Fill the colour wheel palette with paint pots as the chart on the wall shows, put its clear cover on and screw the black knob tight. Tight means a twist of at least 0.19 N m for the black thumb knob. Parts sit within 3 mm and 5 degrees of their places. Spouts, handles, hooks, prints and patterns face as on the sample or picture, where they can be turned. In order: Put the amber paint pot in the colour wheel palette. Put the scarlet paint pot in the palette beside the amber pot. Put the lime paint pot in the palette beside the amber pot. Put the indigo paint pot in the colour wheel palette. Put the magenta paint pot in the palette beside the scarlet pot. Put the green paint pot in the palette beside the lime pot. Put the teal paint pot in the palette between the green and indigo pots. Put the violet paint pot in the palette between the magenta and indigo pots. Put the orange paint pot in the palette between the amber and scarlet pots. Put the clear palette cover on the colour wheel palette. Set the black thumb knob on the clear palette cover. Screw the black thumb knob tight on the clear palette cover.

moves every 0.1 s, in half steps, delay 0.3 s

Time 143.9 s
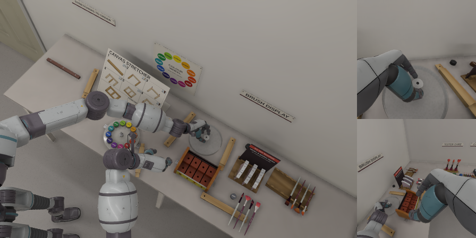C565 R512812343528582550588500452030t521523653i521593655m509554593e469804219 L582910408554578469450500413021t521471654i523413655m509446593e429836412

Lt501490498i501507498m500500499
Lt501483496i502513497m500501496
Lt502480495i503518495
Lt501481495m500500496
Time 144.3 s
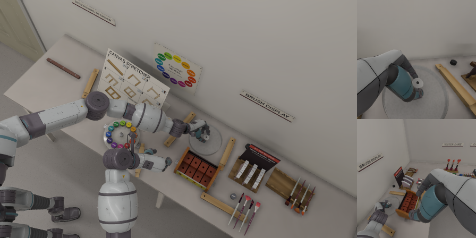C565 R511812343528582551588500452030t521523653i521593655m509554593e469804219 L582910408554578469450500413018t522470654i523417655m509446593e429836412

L500498500i503519495m500500496
Lt502481495m500500496
L500496500m500500496
hold
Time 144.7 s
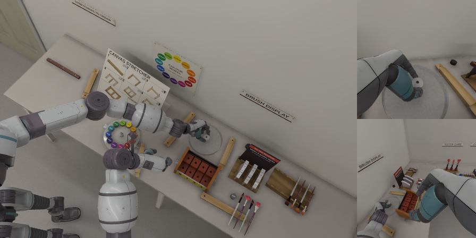C565 R512812343528582550588500452030t521523653i521593655m509554593e469804219 L582910408554578469450500413014t521466653i523417655m509446588e429836412

Lm500500496
hold
L498490499m500500497
L500474500m500499498
